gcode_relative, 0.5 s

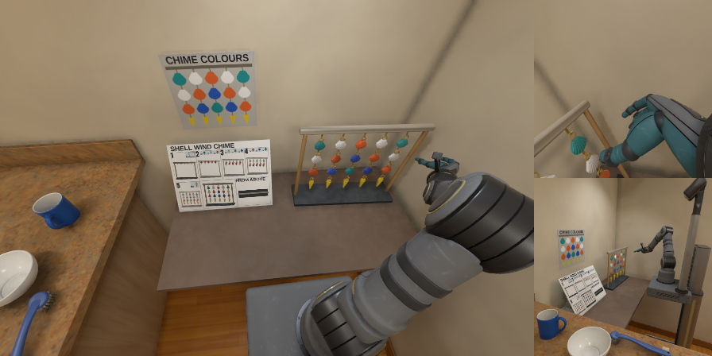R 440 -422 357, 92 -7 -37, -7 -100 1, 42, tips 13 2 105, 13 77 105, 6 37 62. Base. Head -7 49. Camera 17 149 820, 66 -8 -75, -12 -99 0

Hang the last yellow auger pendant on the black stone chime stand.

G91 G1 X-1.3 Y0.3 Z3.5 A0.0 B0.0 C0.0 S41.6
